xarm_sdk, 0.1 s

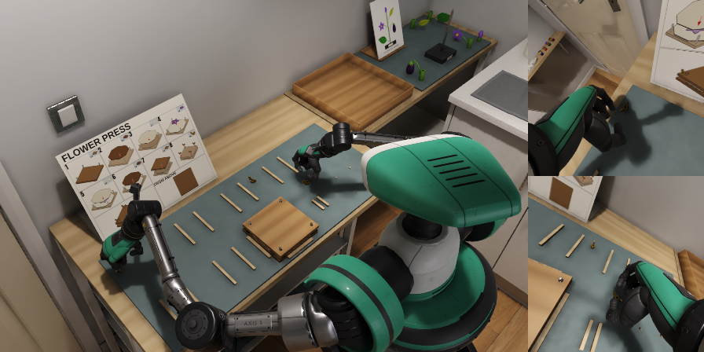R 507 -173 74, -7 17 -98, 99 -10 -8, 14, tips 17 27 106, 18 67 108, 6 43 74, -10 40 66, -22 39 59. L 624 403 69, 0 -13 -99, -45 -88 11, 14, tips 17 -26 106, 17 -68 108, 6 -43 75, -10 -41 66, -21 -39 60. Base. Camera -199 653 1173, 52 -48 -71, -68 -73 0
right.set_servo_cartesian([507.3, -173.5, 74.0, -175.1, -9.2, 83.7])
right.set_gripper_position(120)
right.move_thumb(16.7, 26.6, 106.1)
right.move_index(17.6, 67.0, 107.6)
right.move_middle(6.2, 43.3, 73.9)
right.move_ring(-9.8, 40.4, 66.1)
right.move_little(-21.6, 39.2, 59.5)
left.set_servo_cartesian([623.6, 402.6, 69.1, 173.6, -3.4, -26.8])
left.set_gripper_position(128)
left.move_thumb(17.2, -26.1, 106.4)
left.move_index(17.3, -67.7, 107.7)
left.move_middle(6.3, -43.5, 74.6)
left.move_ring(-9.7, -40.7, 66.2)
left.move_little(-21.4, -39.1, 60.0)
base.move(0.0, 0.0, 0.0)

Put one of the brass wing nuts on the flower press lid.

right.set_servo_cartesian([515.4, -193.5, 49.6, -178.6, -3.4, 89.6])
right.move_thumb(16.8, 26.4, 106.2)
right.move_index(17.2, 67.1, 107.4)
right.move_middle(6.5, 43.5, 74.3)
right.move_ring(-9.9, 40.4, 66.2)
right.move_little(-21.4, 39.2, 59.5)
left.set_servo_cartesian([638.3, 419.7, 45.7, 178.0, -1.3, -28.0])
left.set_gripper_position(130)
left.move_thumb(17.5, -26.1, 106.2)
left.move_index(17.2, -67.9, 107.8)
left.move_middle(6.0, -43.4, 74.3)
left.move_ring(-9.7, -40.8, 66.2)
left.move_little(-21.1, -39.0, 59.4)
